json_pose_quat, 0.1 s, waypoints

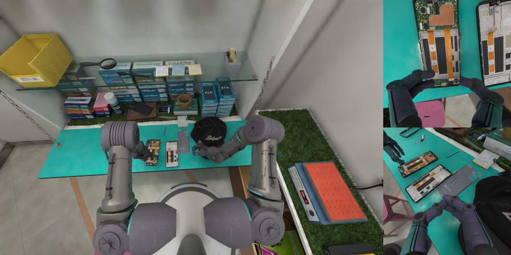R 326 -34 849, 46 61 -65, 79 -61 -1, 0, tips 0 -4 95, 8 -1 96, -8 -1 96. L 321 199 794, 18 -7 -98, -24 -97 3, 31, tips 0 21 84, 8 -21 85, -8 -21 85. Camera 48 -5 1527, 52 -3 -86, -6 -100 0
{"right": {"position": [0.326, -0.034, 0.849], "rotation": [0.187, -0.815, -0.400, -0.374], "gripper": 0.000, "thumb": [0.000, -0.004, 0.095], "index": [0.008, -0.001, 0.096], "middle": [-0.008, -0.001, 0.096]}, "left": {"position": [0.321, 0.199, 0.794], "rotation": [0.025, 0.988, -0.121, 0.096], "gripper": 0.031, "thumb": [0.000, 0.021, 0.084], "index": [0.008, -0.021, 0.085], "middle": [-0.008, -0.021, 0.085]}}

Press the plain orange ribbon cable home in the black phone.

{"right": {"position": [0.326, -0.033, 0.849], "rotation": [0.189, -0.812, -0.401, -0.380], "thumb": [0.000, -0.002, 0.093], "index": [0.008, -0.002, 0.096], "middle": [-0.008, -0.002, 0.095]}, "left": {"position": [0.304, 0.226, 0.824], "rotation": [0.049, 0.958, -0.193, 0.207], "thumb": [0.000, 0.021, 0.085], "middle": [-0.008, -0.022, 0.085]}}
